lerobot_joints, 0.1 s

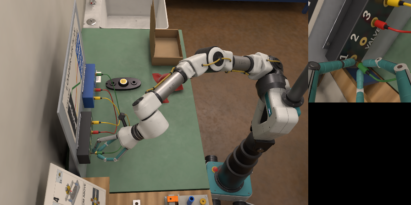R joints 122 -16 -120 44 -80 57 57, 761 256 258, 71 9 -70, -69 -8 -72, 17, tips 0 -17 200, 11 8 200, -11 8 200. Torso joints 349. Camera 591 759 1314, -3 -59 -81, -100 -6 7
{"j1.pos": 121.5, "j2.pos": -16.3, "j3.pos": -120.2, "j4.pos": 44.5, "j5.pos": -80.3, "j6.pos": 56.6, "j7.pos": 57.0, "grip.pos": 10, "thumb_x.pos": 0.0, "thumb_y.pos": -17.5, "thumb_z.pos": 199.7, "index_x.pos": 11.1, "index_y.pos": 7.7, "index_z.pos": 200.0, "middle_x.pos": -10.9, "middle_y.pos": 7.6, "middle_z.pos": 200.0, "t1.pos": 348.5}

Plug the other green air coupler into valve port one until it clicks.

{"j1.pos": 121.3, "j2.pos": -16.4, "j3.pos": -120.3, "j4.pos": 44.1, "j5.pos": -80.4, "j6.pos": 56.4, "j7.pos": 56.9, "grip.pos": 1, "thumb_x.pos": 0.0, "thumb_y.pos": -17.7, "thumb_z.pos": 199.7, "index_x.pos": 1.1, "index_y.pos": 5.3, "index_z.pos": 197.0, "middle_x.pos": -1.0, "middle_y.pos": 5.2, "middle_z.pos": 197.1, "t1.pos": 348.5}
